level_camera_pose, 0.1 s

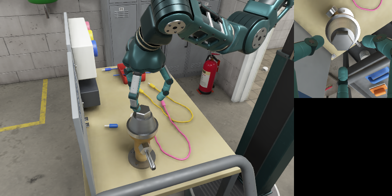R -1 334 452, -1 100 0, 64 0 -77, 70, tips 0 -43 152, 38 22 152, -37 22 153. Camera 583, 2 60 80, 100 -3 0
R500584363499600500564500423070t500500500i500500500m500500500

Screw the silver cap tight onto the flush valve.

R503578365500600500575500434070i501500500m499500499
